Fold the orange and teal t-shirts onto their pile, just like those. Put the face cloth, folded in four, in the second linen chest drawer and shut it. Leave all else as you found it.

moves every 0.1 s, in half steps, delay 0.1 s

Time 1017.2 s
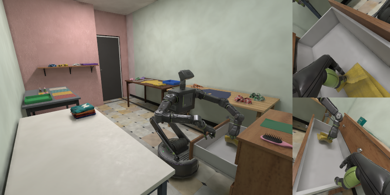C515 R629660514513599510599486509018t515524625i515570625m507543574r490540566l479539559e528616529 L708694562523596518576471559000t516466625i517449625m506455563r490457556l478458551e717626638

L471498477495500504500
L476498481498500504500
L486498491
hold
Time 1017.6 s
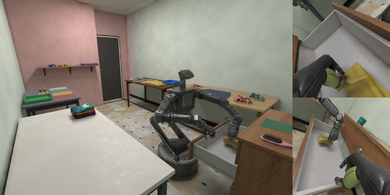C515 R629660514513599510599486509018t515524625i515570625m507543574r490540566l479539559e528616529 L702694557520597516576474559000t516466625i517449626m506455563r490457556l478458551e716626634

hold
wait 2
L501500502
hold
hold
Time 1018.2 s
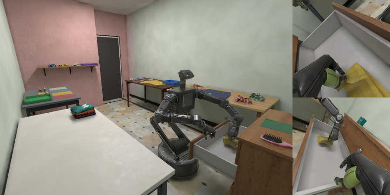C515 R629660514513599510599486509018t515524625i515570625m507543574r490540566l479539559e528616529 L702694557520597516576474559000t516466625i517449626m506455563r490457556l478458551e715626634

hold
R509500509499498498500 L508496507498500501500
R519502513499496498500 L515496514497498502500
R526504518500496500500 L520496520495498504500
